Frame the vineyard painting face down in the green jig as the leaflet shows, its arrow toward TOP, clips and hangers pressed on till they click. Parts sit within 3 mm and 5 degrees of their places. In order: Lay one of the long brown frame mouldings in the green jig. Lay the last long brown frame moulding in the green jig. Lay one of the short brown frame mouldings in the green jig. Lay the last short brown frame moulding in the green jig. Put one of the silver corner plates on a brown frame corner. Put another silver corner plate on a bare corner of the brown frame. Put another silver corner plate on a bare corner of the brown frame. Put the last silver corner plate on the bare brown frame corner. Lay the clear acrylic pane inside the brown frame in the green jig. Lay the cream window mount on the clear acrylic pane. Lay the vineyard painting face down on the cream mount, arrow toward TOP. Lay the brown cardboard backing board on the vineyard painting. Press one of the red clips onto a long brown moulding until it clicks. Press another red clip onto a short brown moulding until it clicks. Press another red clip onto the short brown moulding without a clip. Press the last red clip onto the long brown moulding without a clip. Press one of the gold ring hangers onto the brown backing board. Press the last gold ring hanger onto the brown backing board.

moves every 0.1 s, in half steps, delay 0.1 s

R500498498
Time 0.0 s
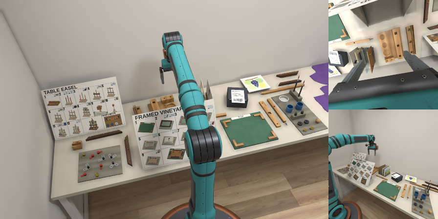C544 R494727534500600500402500480110

E510504
E535513
E569526
E600538
E618544
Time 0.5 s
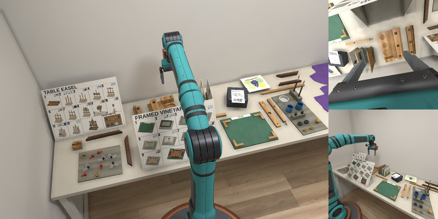C544 R494727534500600500402500480110

E617544
E597536
E562523
hold
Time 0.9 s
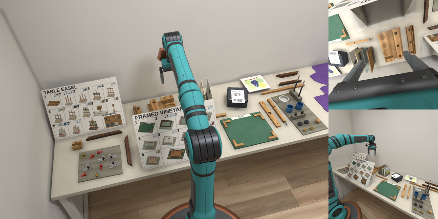C544 R494727534500600500402500480110

hold
hold
hold
hold
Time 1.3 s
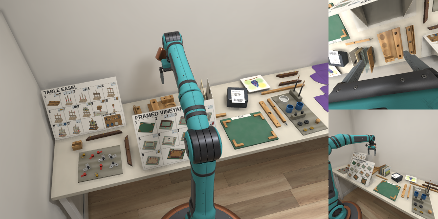C544 R494727534500600500402500480110

hold
E499500
E486498
E461495
E428490
E395485
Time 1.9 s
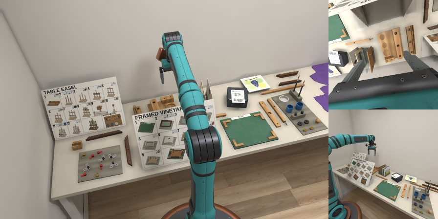C544 R494727534500600500402500480110

E368481
E348478
E338477
E339477
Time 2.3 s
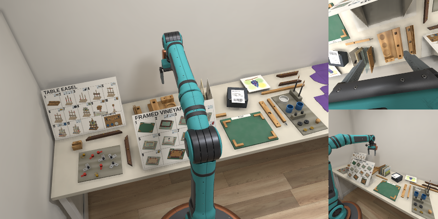C544 R494727534500600500402500480110

E350479
E371482
E400486
E435491
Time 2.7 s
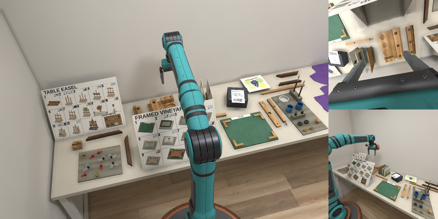C544 R494727534500600500402500480110

hold
hold
hold
hold
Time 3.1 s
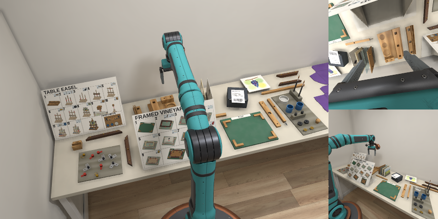C544 R494727534500600500402500480110

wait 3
E512503
E538510
E573520
E605529
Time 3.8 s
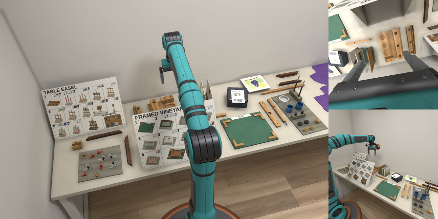C544 R494727534500600500402500480110

E625535
E629536
E615532
E585523
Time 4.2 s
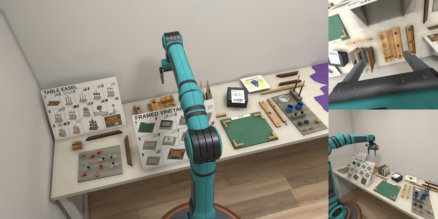C544 R494727534500600500402500480110

hold
hold
hold
hold
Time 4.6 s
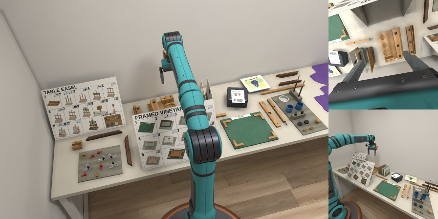C544 R494727534500600500402500480110

hold
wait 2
R495498474502500500500
R490498449504500501500
R482498407508500502500
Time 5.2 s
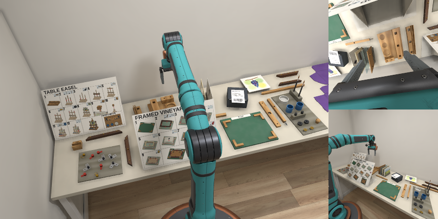C544 R494727534500600500402500480110

R477498375510500502500
R471498351512500502500
R468500338512500502500
R467500332512500502500
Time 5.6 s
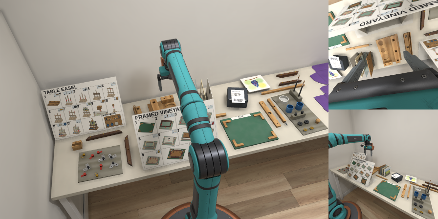C544 R491727517499600504402500480110

R465500330512500502500
R466500330513500505500
R467500332513500505500
R469500334511500504500
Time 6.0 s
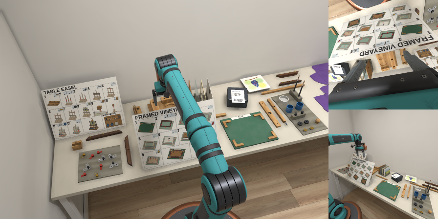C544 R485727491498599511402501480110

R471500343509500504500
R476500369507500504500
R481500400505500503500
R488500438
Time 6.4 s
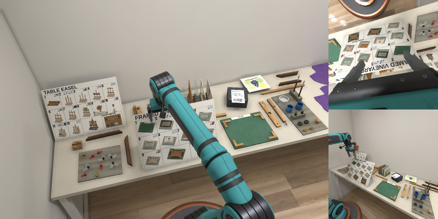C544 R481727466497598518402500480110

R492498468502500500500
hold
hold
hold
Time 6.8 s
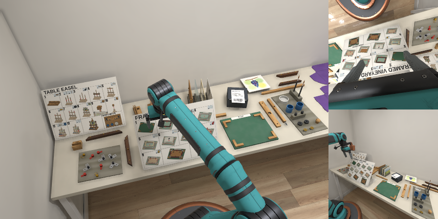C544 R479728459496598520402500480110

R500500500
R498500502500500500460
R478506506498500500460
R452512513496500497460
R413526525493500493460
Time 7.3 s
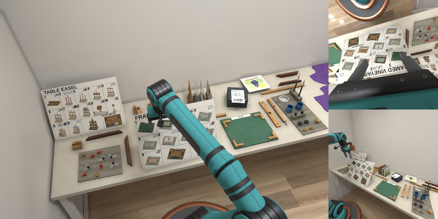C544 R478728459496598519402500480079

R381536535492500488460
R355546542491500486478
R344552544491502486500
R341558541490502488500
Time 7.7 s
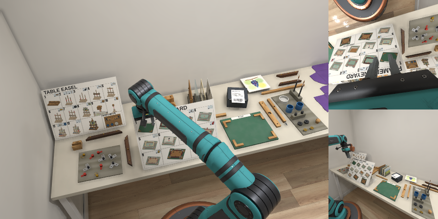C544 R460733465503599516402506480028

R341566539492502488500
R347578533492500488500
R356594529492500490500
R378616519493500493500
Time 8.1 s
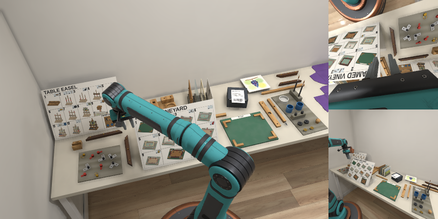C544 R435744471510599511403512481028

R404636513495500495500
R445654518495500495500
R484660527495502493500
R522660543493502493500
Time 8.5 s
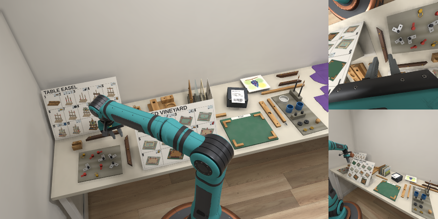C544 R420766474515599508403516480028

R543648550493502493500
R543622541495500493500
R529594526
R516556511
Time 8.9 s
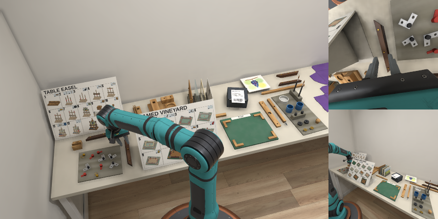C544 R425789481519598504404519480028

R507528504
hold
hold
hold
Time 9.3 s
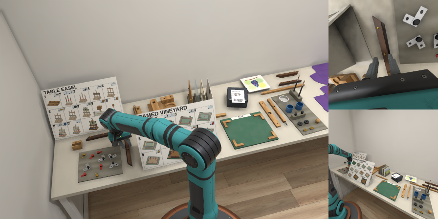C544 R426794482520598504404520480028

hold
hold
hold
R503494496
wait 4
